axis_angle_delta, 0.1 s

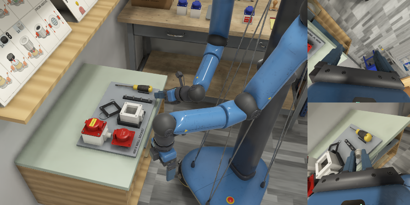R 374 -223 72, 41 -77 -48, -91 -29 -31, 20. L 567 172 124, 0 0 -100, 0 100 0, 94. Base. Camera 868 694 1025, -33 -64 -69, -89 46 -1

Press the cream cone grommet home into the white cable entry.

right position: 1.7 2.4 -0.6; rotation: -0.80 -0.03 0.59 8.8; gripper: 0.0
left position: 0.0 0.0 0.0
base: 0.0 0.0 0.0
